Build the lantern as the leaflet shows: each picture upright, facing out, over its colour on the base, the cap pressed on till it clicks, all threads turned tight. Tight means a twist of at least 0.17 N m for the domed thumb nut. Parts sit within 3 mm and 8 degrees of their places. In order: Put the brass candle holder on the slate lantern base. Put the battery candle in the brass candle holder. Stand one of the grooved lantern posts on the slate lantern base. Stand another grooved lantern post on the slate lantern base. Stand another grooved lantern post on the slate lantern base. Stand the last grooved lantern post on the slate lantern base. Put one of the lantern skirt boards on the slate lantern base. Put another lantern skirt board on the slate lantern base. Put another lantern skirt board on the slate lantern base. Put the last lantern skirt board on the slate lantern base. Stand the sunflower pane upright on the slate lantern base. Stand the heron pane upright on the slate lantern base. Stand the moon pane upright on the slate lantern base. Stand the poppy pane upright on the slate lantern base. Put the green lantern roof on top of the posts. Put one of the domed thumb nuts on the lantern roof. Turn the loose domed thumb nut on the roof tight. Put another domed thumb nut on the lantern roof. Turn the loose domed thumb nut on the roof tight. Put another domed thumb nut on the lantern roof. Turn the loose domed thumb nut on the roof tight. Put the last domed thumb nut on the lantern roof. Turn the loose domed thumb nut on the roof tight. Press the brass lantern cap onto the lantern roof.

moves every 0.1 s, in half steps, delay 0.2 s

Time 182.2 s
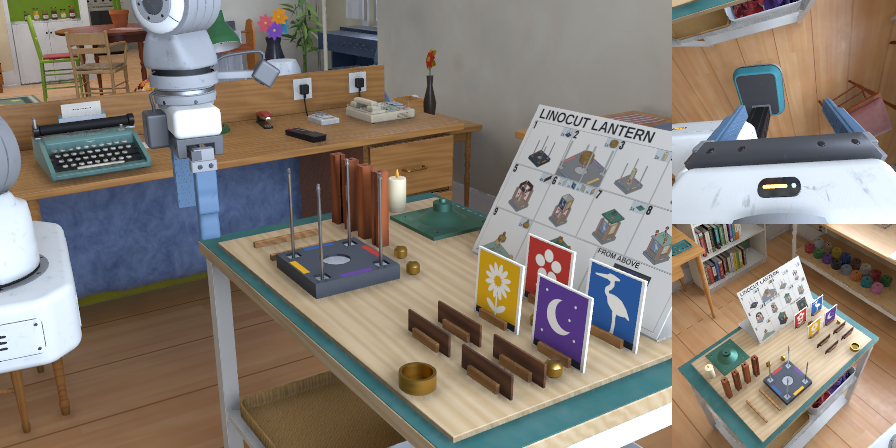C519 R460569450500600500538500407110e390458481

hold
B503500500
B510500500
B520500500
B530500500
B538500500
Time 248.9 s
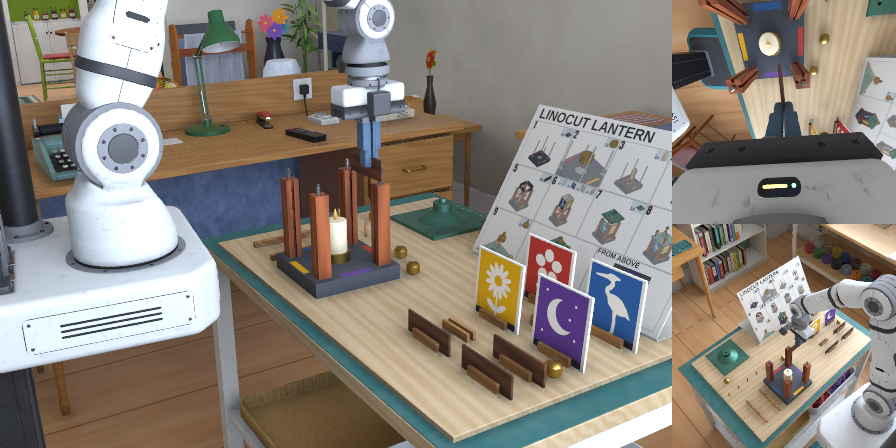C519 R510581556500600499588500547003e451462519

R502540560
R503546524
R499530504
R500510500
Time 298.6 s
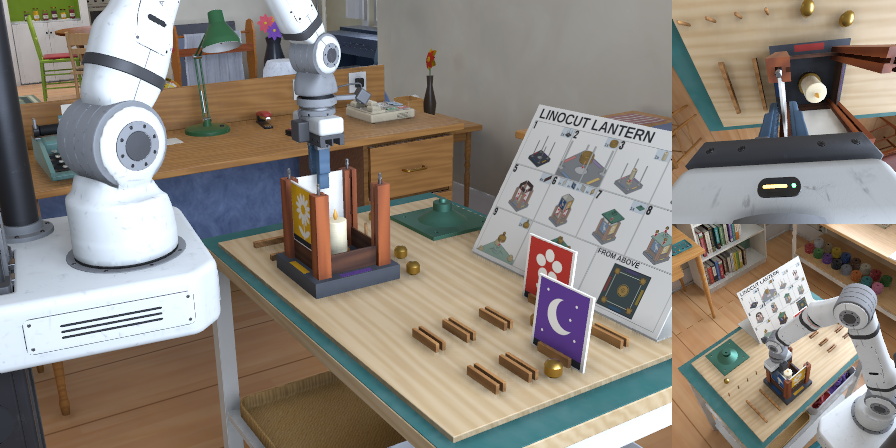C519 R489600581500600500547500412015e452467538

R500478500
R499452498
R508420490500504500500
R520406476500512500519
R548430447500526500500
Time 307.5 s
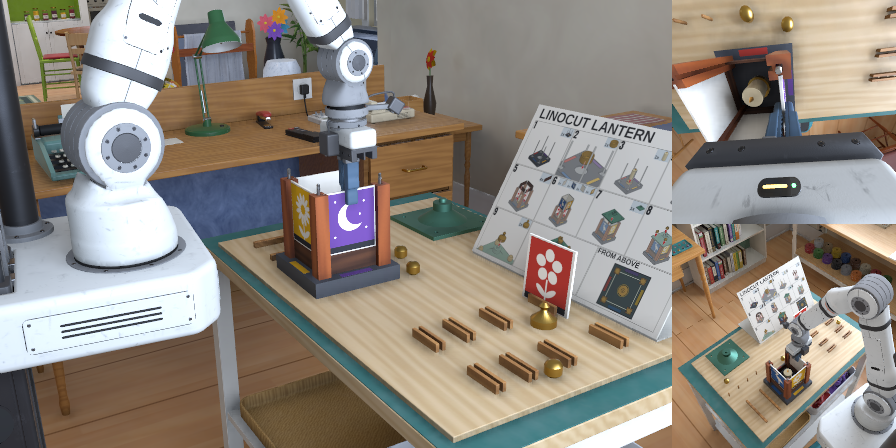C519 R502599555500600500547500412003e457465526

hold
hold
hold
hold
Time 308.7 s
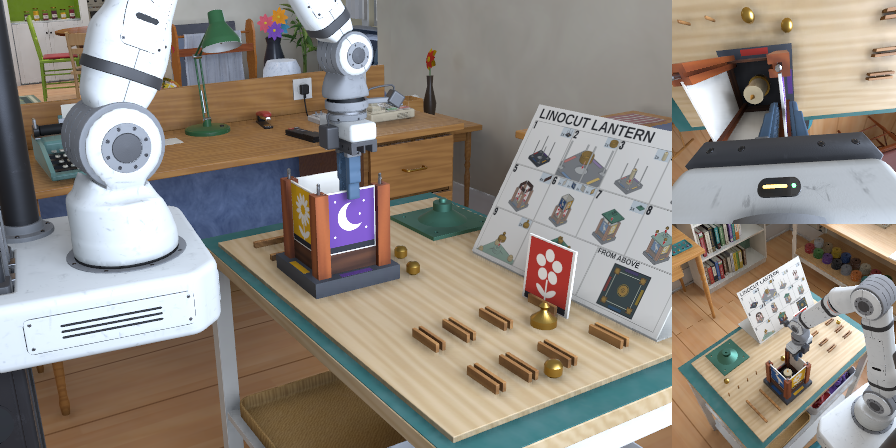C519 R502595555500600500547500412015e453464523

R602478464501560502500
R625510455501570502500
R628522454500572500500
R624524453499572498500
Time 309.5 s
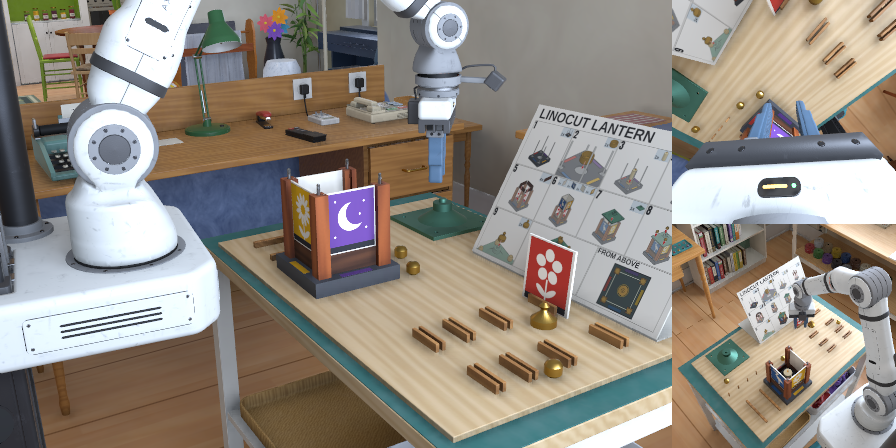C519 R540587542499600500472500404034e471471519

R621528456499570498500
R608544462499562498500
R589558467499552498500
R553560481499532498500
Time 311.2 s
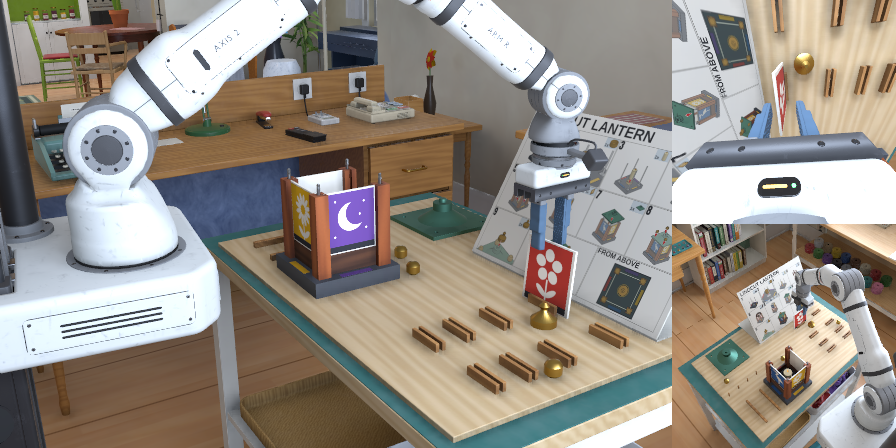C519 R578612528499600500413499451034e504499516

hold
R500500500500500500466
R500500500
hold
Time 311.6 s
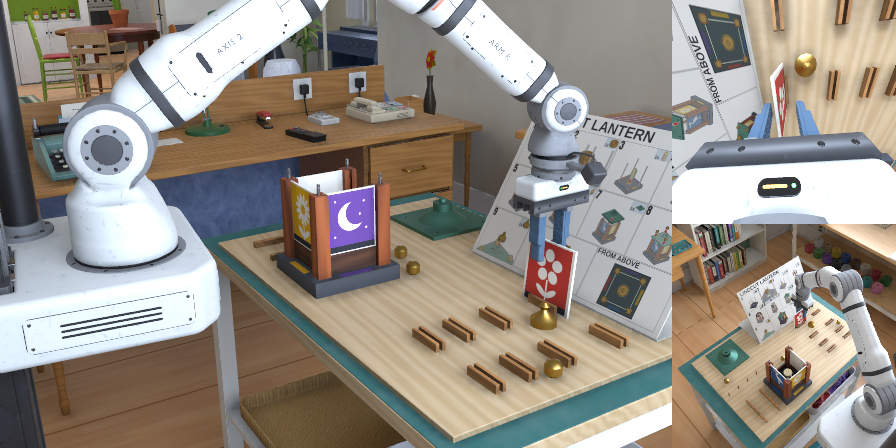C519 R578615528500600500413499451034e505501516

hold
hold
hold
hold
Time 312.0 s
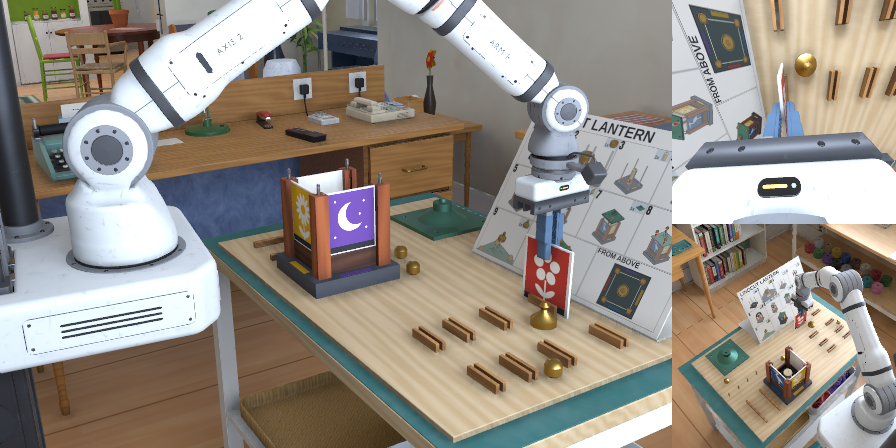C519 R578615528499600500413499451003e505501516

hold
R500478500
R496452501500496500500
R482422511500478500500
R465412522500458500500
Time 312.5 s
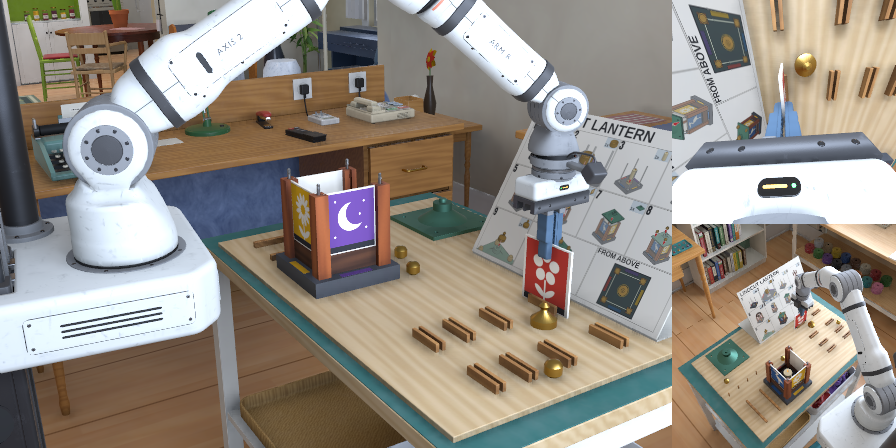C519 R578614528499600500413499451003e505500516

R451422534500440500500
R444442538500430500500
R442456539501426502500
R441462541501426502500
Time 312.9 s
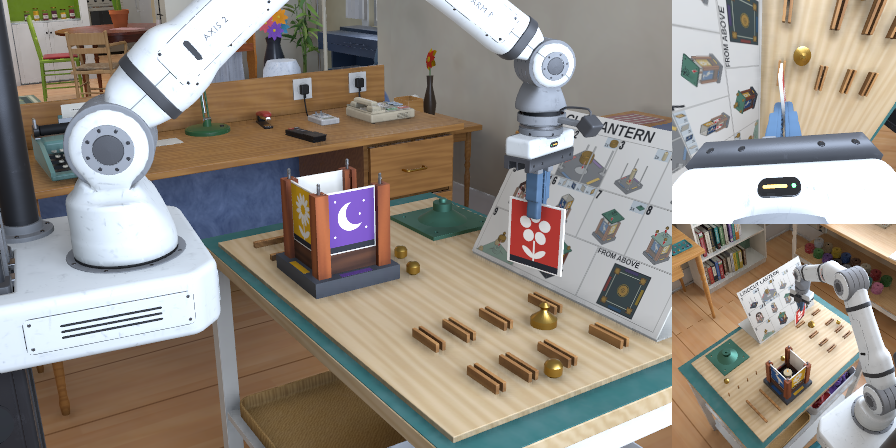C519 R572598532500600500429500430003e495489517

R441462541500424500500
R440462539500424500500
R440462539500426500500
R440464539501426502500
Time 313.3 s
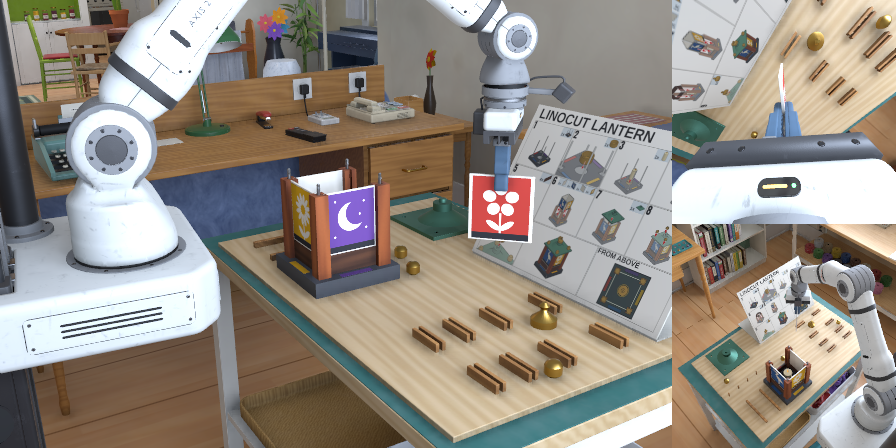C519 R560590540500600500475500403003e485480520

R443462541501424502500
R443462541500424500500
R442462539500426500500
R440462539500426500500
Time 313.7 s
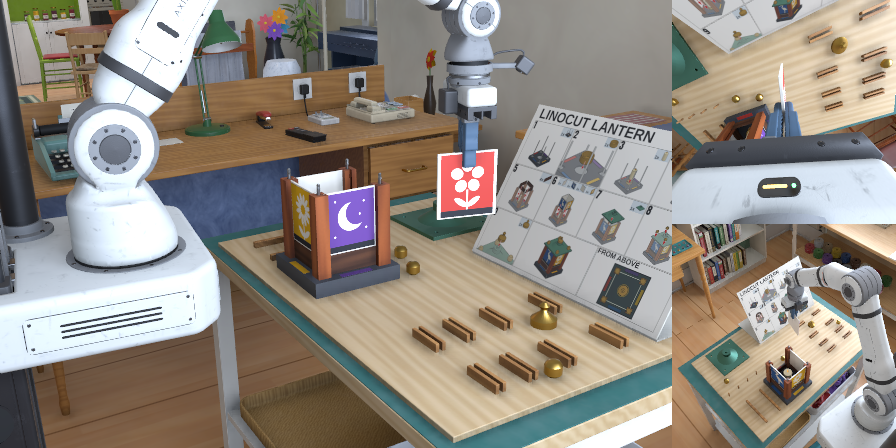C519 R548582548500600500529500404003e474473522

R441462541500424500500
R441462541500424500500
R440462539499426502500
R442462539501426502500
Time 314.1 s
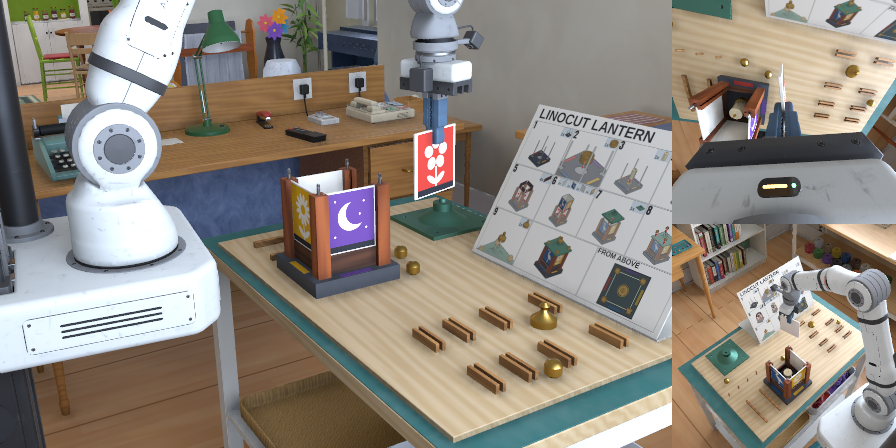C519 R536574557500600500574500433003e464467523

R443464541500426500500
R443464541500424500500
R441464541500424500500
R442472539501426502500
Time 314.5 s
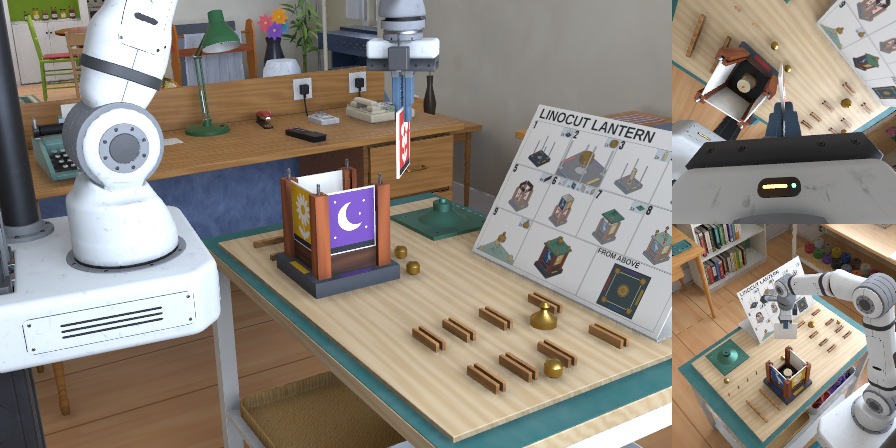C519 R524566565500600500598500480003e454464522

R447498535501432502500
R455526531500442500500
R472546520500464500500
R489546507
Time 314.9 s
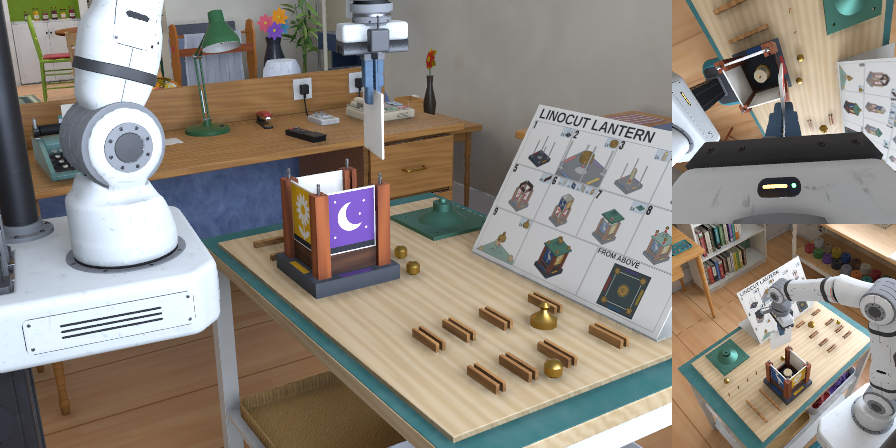C519 R512562573500600499595500532003e447461522

R498528501
hold
R499500498500500500500
R499500498
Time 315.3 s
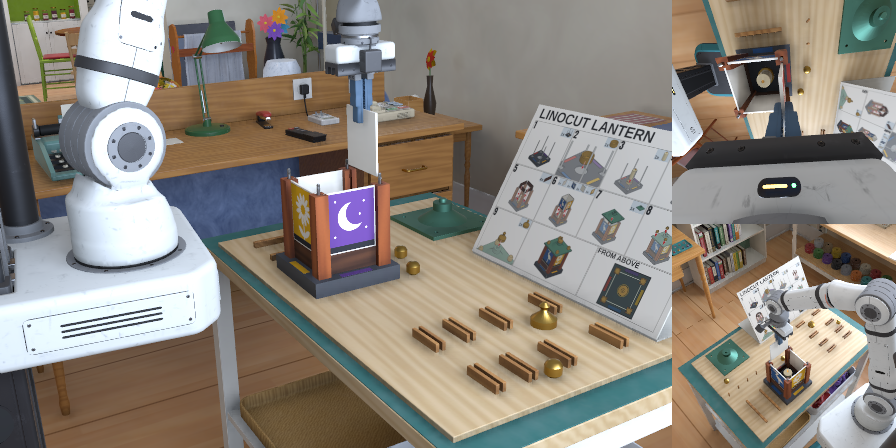C519 R509570575500600499588501547003e448462525

R500502500
R500508500
R499518498502498499500
R501526498
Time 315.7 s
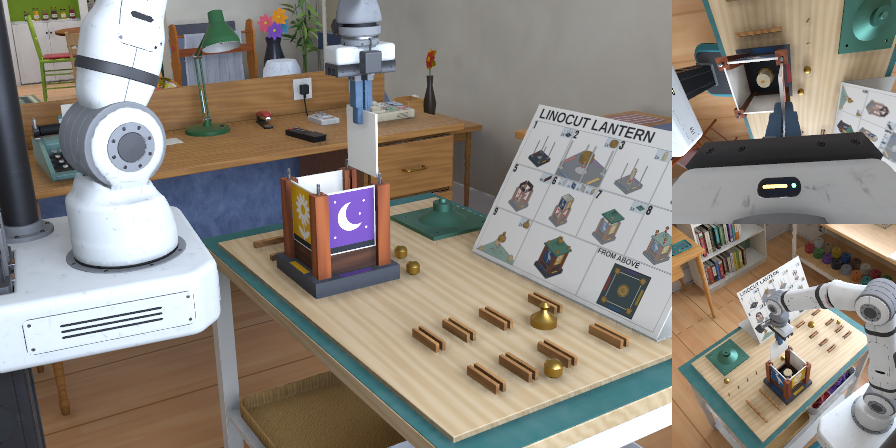C519 R509570575500600499588501547003e448462525

R500534500
R501552502
R500572500
R500586500
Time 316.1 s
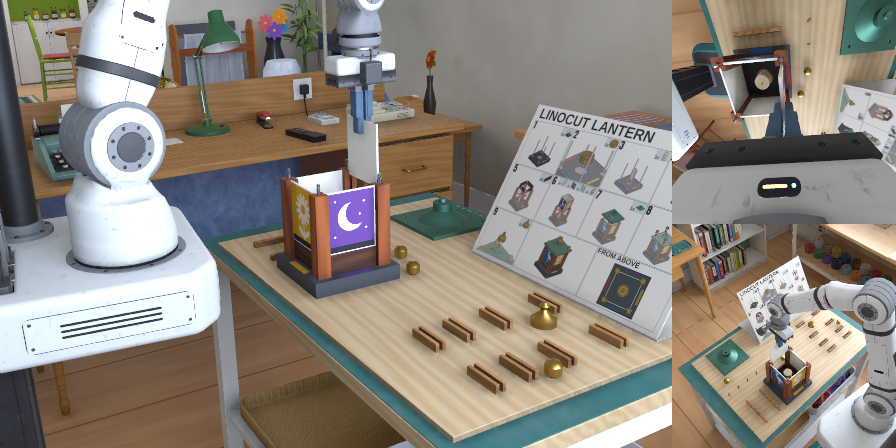C519 R509576575500600500588500548003e451464527

R500586500
R500568500
R500546500
R499528498
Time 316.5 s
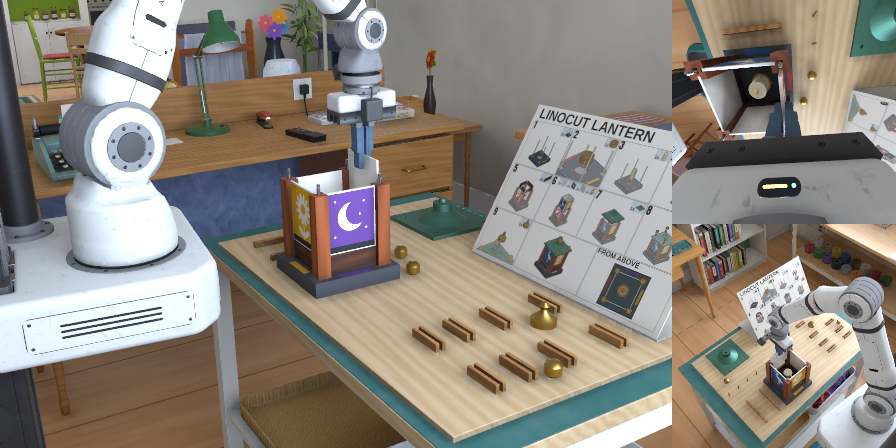C519 R509592575500600500588500548003e458468532

R499518498
R500510500
hold
hold
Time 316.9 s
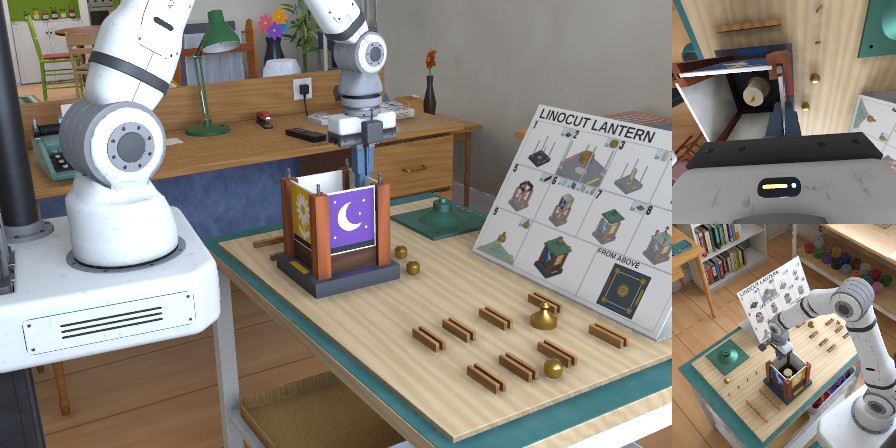C519 R509599575500600500588500548003e462470535

hold
R500500500500500500512
hold
hold
hold
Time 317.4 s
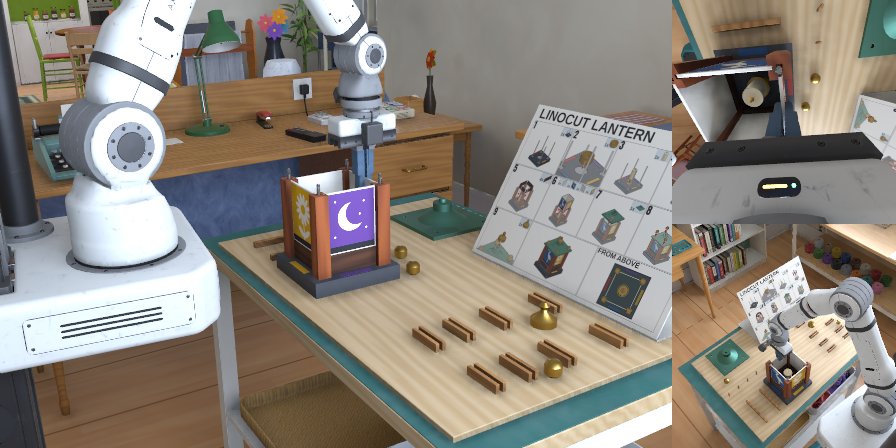C519 R509600575500600500588500548003e462470536

hold
hold
hold
hold
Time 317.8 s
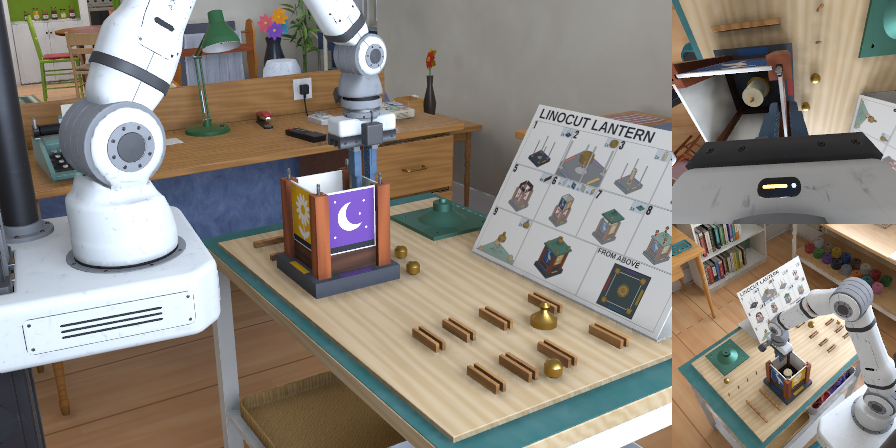C519 R509600575500600500588500548015e462470536

R500480500
R501456502
R504426507
R511414518500500500540
R536446548500500500540
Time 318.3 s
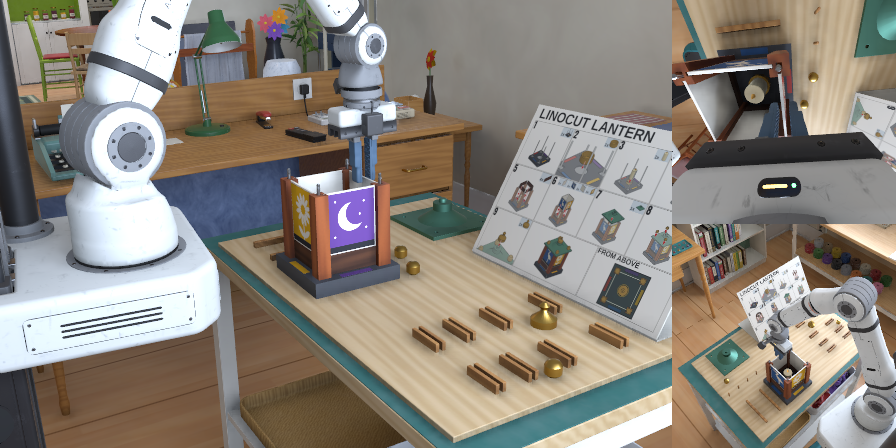C519 R509594575500600500588500548015e460469534

R559494579501500502540
R573532598
R575546598
R570548595
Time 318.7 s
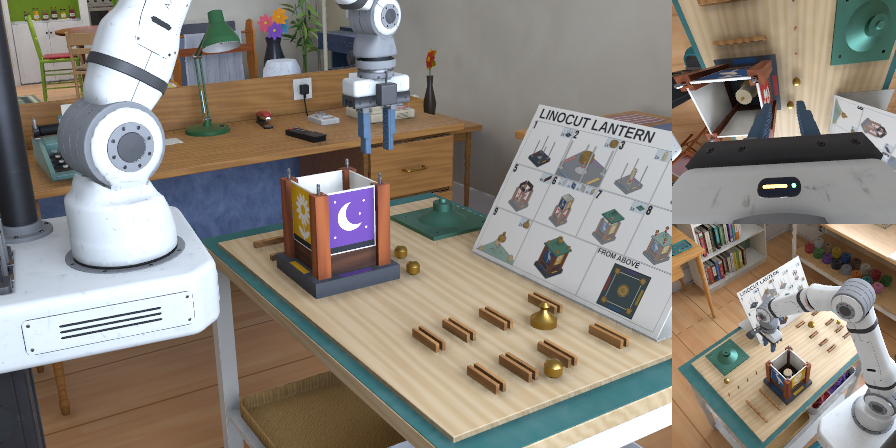C519 R520587590499600500588501548044e464473540

R570550595499498498500
R572552596
R572550596
R572550594
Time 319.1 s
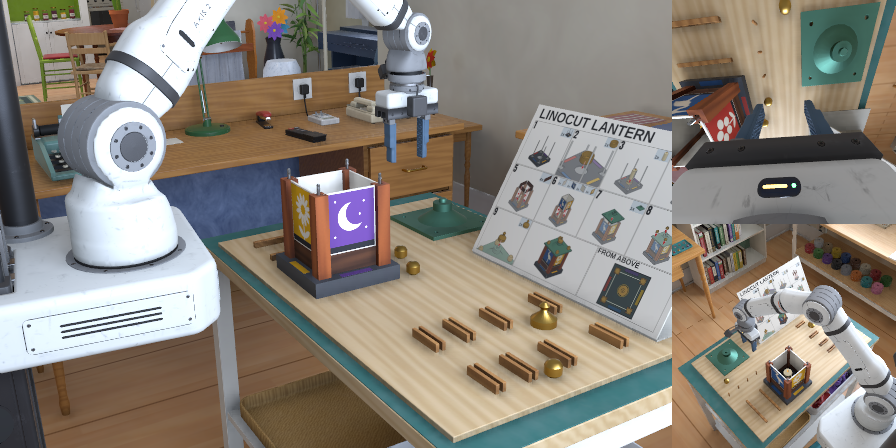C519 R532596607499600499588501548057e474485551

R569554591
R559564577
R544572561
R526566534
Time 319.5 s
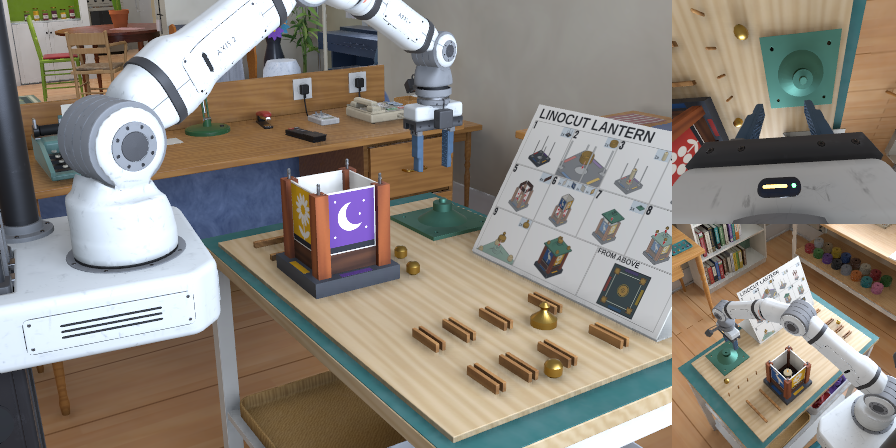C519 R546606626499600499587501548057e485507565

R512550515
R503526503502498499500
hold
hold
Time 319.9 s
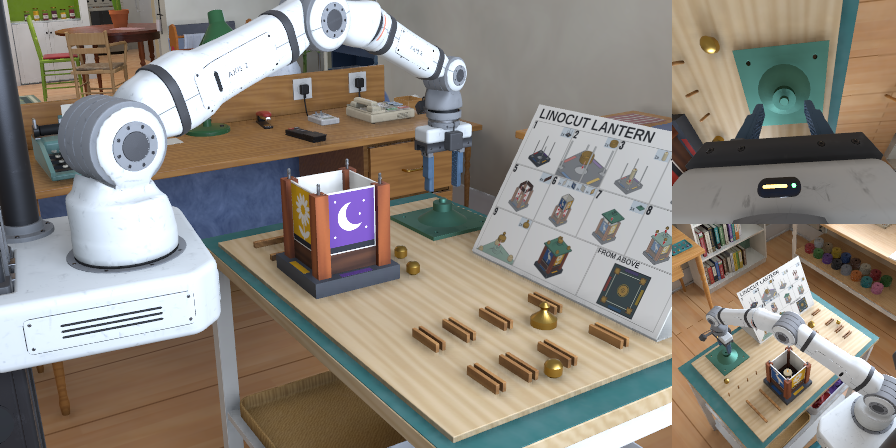C519 R551619632499600499587501549057e491526571

hold
R500520500
R501540498
R499550498
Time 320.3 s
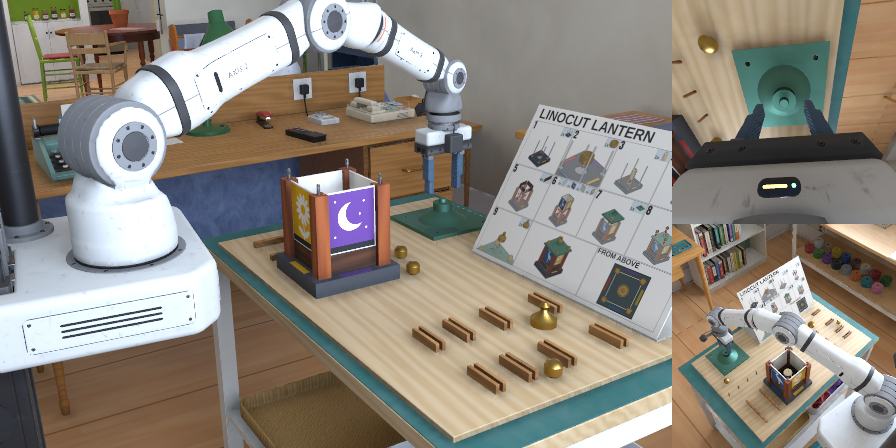C519 R551619632500600500587500549057e491526571

R500544500499502498500
R500526500
R500510500
hold
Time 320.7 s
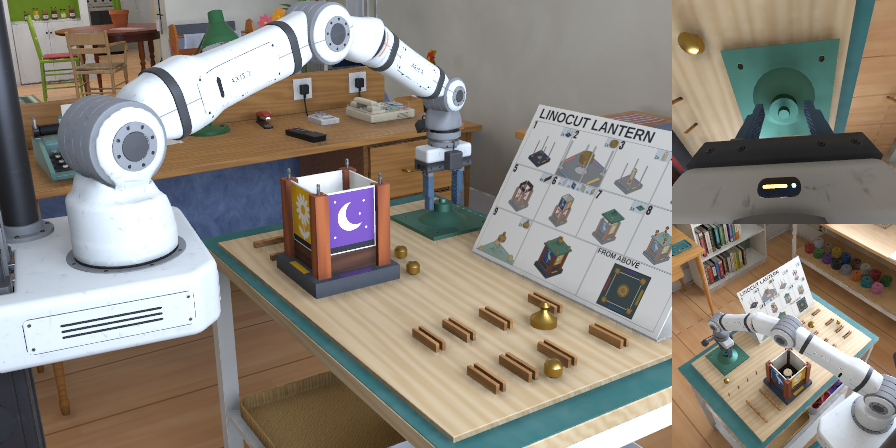C519 R551628632500600499587500548057e492530572

R499498498500498500471
R500498500
R500500500500500500500
hold
hold
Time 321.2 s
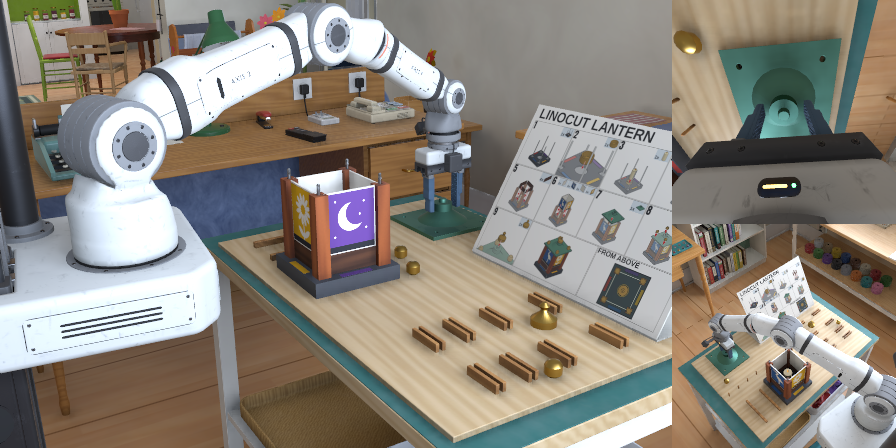C519 R551629632500600499587500549047e492531572

hold
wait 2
R498476501
R497450497
R488414487
